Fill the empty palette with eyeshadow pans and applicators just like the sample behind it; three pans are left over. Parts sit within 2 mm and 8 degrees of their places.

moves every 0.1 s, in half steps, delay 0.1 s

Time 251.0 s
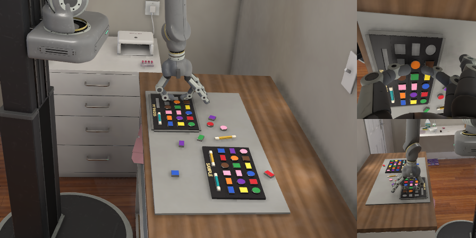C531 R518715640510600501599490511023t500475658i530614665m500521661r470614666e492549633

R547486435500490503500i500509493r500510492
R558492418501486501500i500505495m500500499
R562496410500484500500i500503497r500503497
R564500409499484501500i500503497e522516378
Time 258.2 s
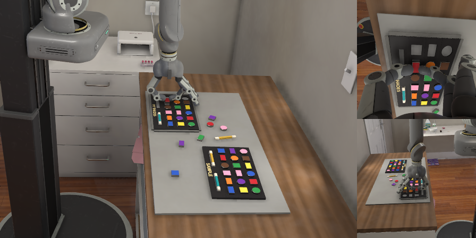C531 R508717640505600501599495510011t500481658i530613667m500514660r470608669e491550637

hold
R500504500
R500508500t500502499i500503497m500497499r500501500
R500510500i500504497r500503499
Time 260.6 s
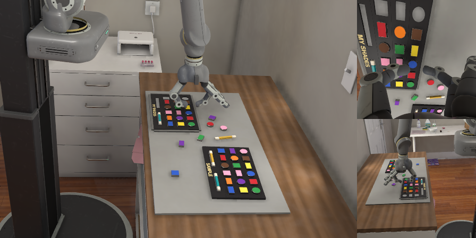C531 R535712621505600501598495519029t500473658i530623658m500525660r470624657e499551605

R584500436501492499500e516532410
R584500436501492499500
R576504445501494499500
R564510456499496499500
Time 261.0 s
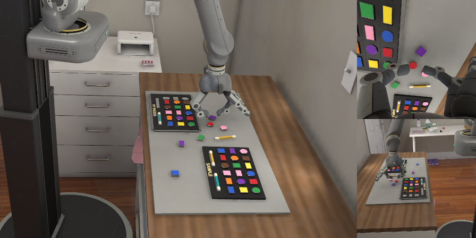C531 R553713607505600502597495525029t500473658i530625657m500525660r470624658e503559587

R544510467499496499500
R526506481
R512502490
hold
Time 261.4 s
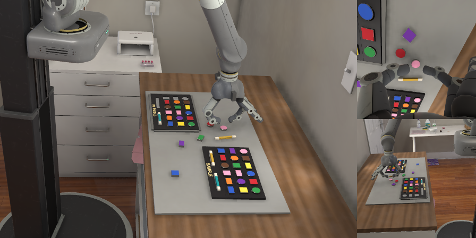C531 R560714602505600502596494527029t500473658i530625657m500525660r470624658e504563583

hold
hold
R500512500
R500524500
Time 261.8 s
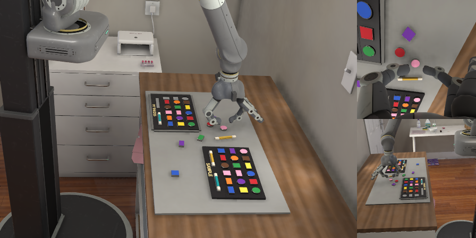C531 R560715602506600501596494527029t500473658i530625657m500525660r470624658e505564584

R499526501
R499518501t500505500m500495500
R497510500
Rt500505500m500495500
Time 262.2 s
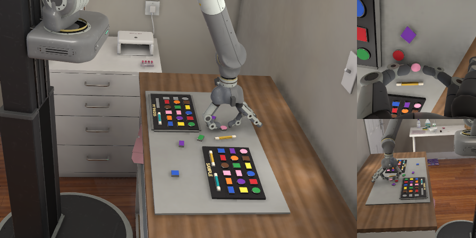C531 R560720602506600502596494527023t500475658i530625657m500522660r470624658e507567584

Rt500504500m500495500
Rm500495500
R500500500t500503500m500495500
Rt500499499i500499501m500498499
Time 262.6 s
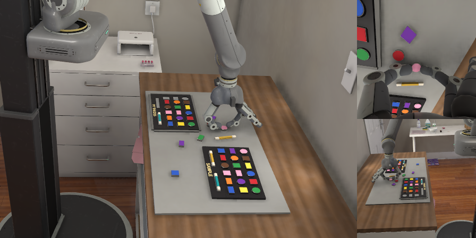C531 R560720602506600501596494527017t500478659i530625657m500518661r470624658e506567584

Rt500501498i500495505m500496497r500497502
R500500500i500493506r500495504
R500496500t500503498i500493506m500496498r500494505
R500488500i500494505r500498502
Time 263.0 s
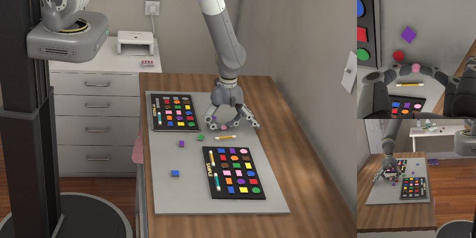C531 R560719602506600501596494527017t500477658i530619662m500518660r470616665e506567584

R499480501i500494505
R489478517i500496503r500501499
R474478539500504500500i500499500
R459482561500506500500
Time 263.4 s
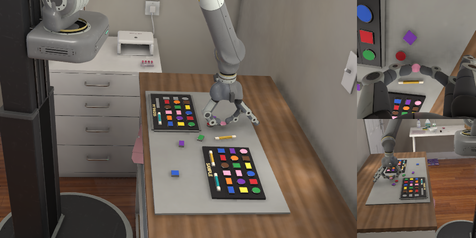C531 R558715606506600502596494526017t500477658i530612668m500518660r470615665e504562587

R447488577500508500500t500503499r500497502
R443494584500508500500
R443498584499508501500
R443500584499508501500r500497502
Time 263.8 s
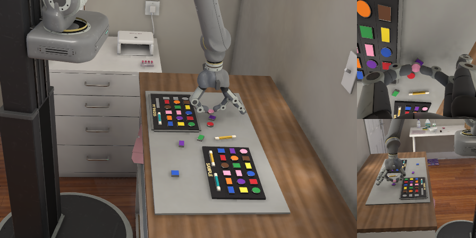C531 R545713624506600501598494520017t500477658i530610669m500518660r470613666e502556603

R443500584500508500500
R443500584501508501500
R445500582501508501500r500497501
R450504574500506500500
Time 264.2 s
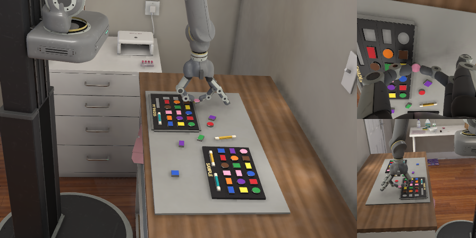C531 R533713642506600501599494513017t500477658i530610669m500518660r470610668e498552621

R458510562500504500500
R470514543500504500500
R484516523
R492510512
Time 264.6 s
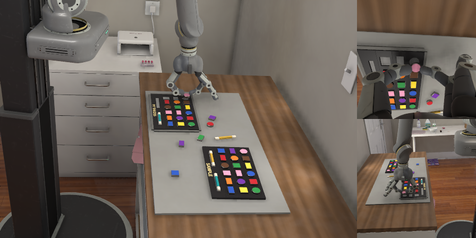C531 R526716652506600500599494510017t500477658i530609669m500518660r470608669e496554633

R497504503
hold
hold
R501504499
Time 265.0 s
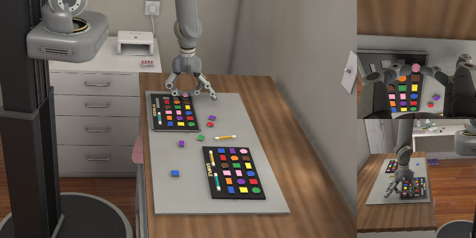C531 R526717652506600501599494510017t500477658i530609669m500518660r470608668e496554634

R500508500
R500510500
R500508500
hold
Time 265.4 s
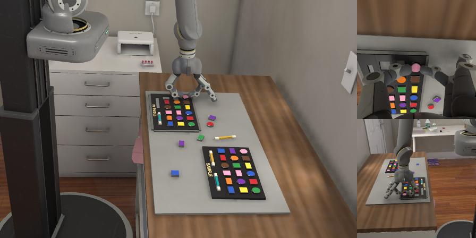C531 R526719652506600501599494510017t500477658i530609669m500518660r470608668e497555634

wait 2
Rt500502499i500503498m500498499
R500502500t500501500i500501500m500499500
R500500500t500498500m500502500
R500494500t500497500m500503500
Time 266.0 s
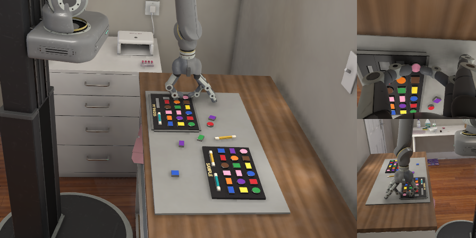C531 R526719652506600501599494511017t500477658i530610669m500518660r470608668e497556635

R500486500m500504500r500501499
R498480496500502500500t500499500i500508494r500508495
R499476477t500501500i500511492r500510493
R497478456500502500500i500511491r500510493
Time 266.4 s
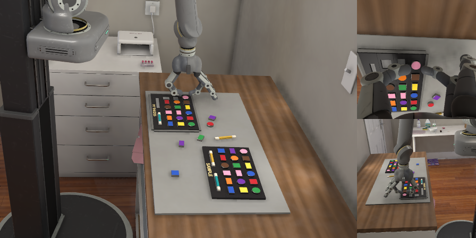C531 R526715651506600500599494510023t500475658i530616665m500522661r470615665e495552632

R496484431500504500500i500508493r500508494
R496490411r500506495
R496496403501504499500i500503497r500505496
R494500401501504499500i500502498
